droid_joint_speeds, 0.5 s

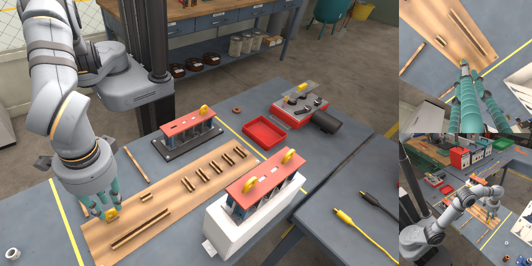R joints -41 -33 40 73 -22 79 -128, 298 525 71, -1 -1 -100, 0 100 -1, 30. Torso joints 720. Base. Camera 304 847 595, -46 -53 -71, -79 61 6

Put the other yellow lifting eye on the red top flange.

[0.00, 0.01, 0.01, -0.02, 0.00, 0.00, -0.01, 0.76, 0.000, 0.000, 0.000, 0.000]
